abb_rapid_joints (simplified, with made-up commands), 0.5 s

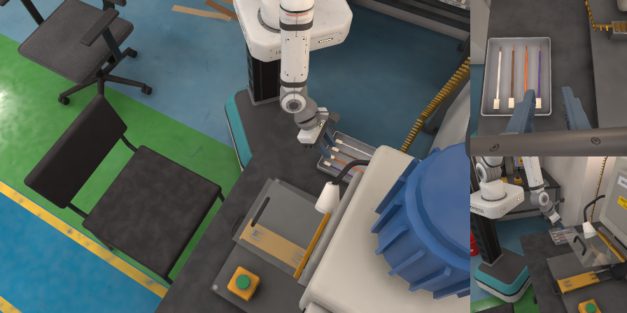R joints 14 36 128 94 29 27, 543 -7 154, 39 40 -83, 75 -66 4, 32. Torso joints 589. Camera 1015 -321 1219, -44 4 -90, 25 97 -8
MoveAbsJ [13.6,35.5,127.6,94.1,28.6,27.3], v10, fine, tool0;
g_MoveTo 31.5;
Set_torso [589.0];

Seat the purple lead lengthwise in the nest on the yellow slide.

MoveAbsJ [9.9,37.9,129.3,107.7,28.7,22.3], v150, fine, tool0;
